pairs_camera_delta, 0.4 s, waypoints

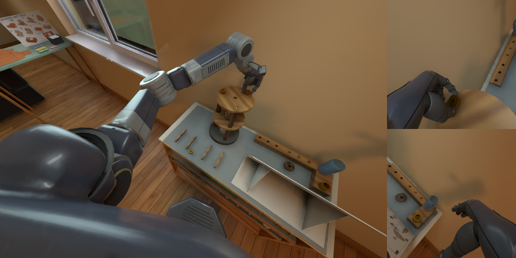R 666 214 364, 0 57 82, 39 -75 53, 96, tips 15 -12 123, 21 106 124, 4 106 125, -13 107 122, -28 104 102. L 261 -181 614, 0 57 82, -91 34 -24, 8, tips 6 -30 124, 24 -62 126, 6 -45 69, -10 -42 62, -22 -41 56. Base. Head 23 55. Camera 723, 0 -57 -82

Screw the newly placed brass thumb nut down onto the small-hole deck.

R: position x=+0 y=+0 z=+0 rotation rx=-0.1 ry=+0.0 rz=+0.0 | L: position x=+0 y=+0 z=+1 grip=-5 thumb thumb_x=-7 thumb_y=-2 thumb_z=+0 index index_x=+7 index_y=+2 index_z=+0 middle middle_x=+0 middle_y=+0 middle_z=+0 ring ring_x=+0 ring_y=+0 ring_z=+0 little little_x=+0 little_y=+0 little_z=+0 | base forward=+0 left=+0 turn_left=+0.0
